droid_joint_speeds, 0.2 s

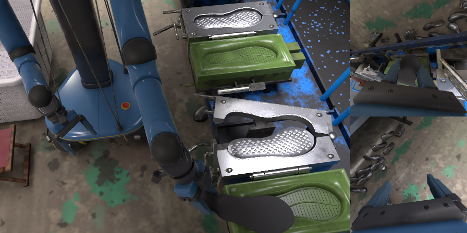R joints -23 -3 113 15 -74 159, 481 11 636, 44 45 -78, 70 -71 -1, 94. L joints 7 67 32 -24 -75 56, 821 394 829, 35 44 -83, -86 49 -10, 45. Torso joints 437. Camera 1068 266 1661, -53 8 -84, 15 99 0

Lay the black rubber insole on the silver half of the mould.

[0.00, -0.01, 0.00, 0.00, 0.01, 0.00, 0.00, 0.00, -0.04, 0.08, 0.00, -0.03, -0.02, 0.53, 0.005]
